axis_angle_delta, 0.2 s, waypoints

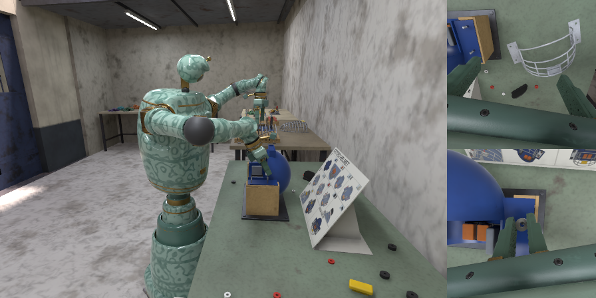R 488 -68 964, 39 23 -89, 50 -87 0, 16. L 354 338 1115, 0 0 -100, 0 100 0, 110. Base. Camera 689 -1061 1327, -36 90 -26, 93 37 -2

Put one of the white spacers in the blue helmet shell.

right position: 0.0 0.0 -0.2; rotation: 0.29 -0.96 0.00 0.5; gripper: 0.0
left position: 0.0 0.0 0.0
base: 0.0 0.0 0.0
